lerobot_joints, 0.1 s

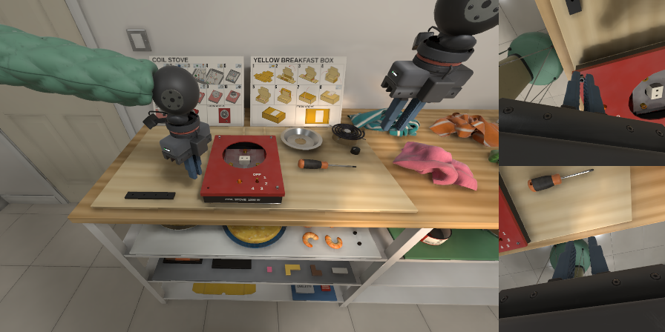R joints 130 69 -104 134 108 -94 64, 528 -303 264, 14 0 -99, 0 -100 0, 21. L joints 124 48 -116 136 106 -75 142, 518 147 126, -1 0 -100, 87 -49 -1, 8. Torso joints 588. Base. Camera 144 0 476, 75 1 -66, 2 -100 0
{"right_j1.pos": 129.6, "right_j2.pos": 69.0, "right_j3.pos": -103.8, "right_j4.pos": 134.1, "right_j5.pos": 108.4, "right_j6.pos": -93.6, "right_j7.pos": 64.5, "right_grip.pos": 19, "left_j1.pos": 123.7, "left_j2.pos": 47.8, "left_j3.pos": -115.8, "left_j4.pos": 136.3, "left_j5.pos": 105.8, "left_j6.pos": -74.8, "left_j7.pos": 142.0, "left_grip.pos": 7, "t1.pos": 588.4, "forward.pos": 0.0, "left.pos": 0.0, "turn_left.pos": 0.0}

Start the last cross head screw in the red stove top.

{"right_j1.pos": 129.6, "right_j2.pos": 68.9, "right_j3.pos": -103.8, "right_j4.pos": 134.1, "right_j5.pos": 108.5, "right_j6.pos": -93.5, "right_j7.pos": 64.5, "right_grip.pos": 19, "left_j1.pos": 124.5, "left_j2.pos": 45.3, "left_j3.pos": -116.4, "left_j4.pos": 136.3, "left_j5.pos": 105.9, "left_j6.pos": -73.0, "left_j7.pos": 162.4, "left_grip.pos": 5, "t1.pos": 588.5, "forward.pos": -0.1, "left.pos": -0.1, "turn_left.pos": 0.0}
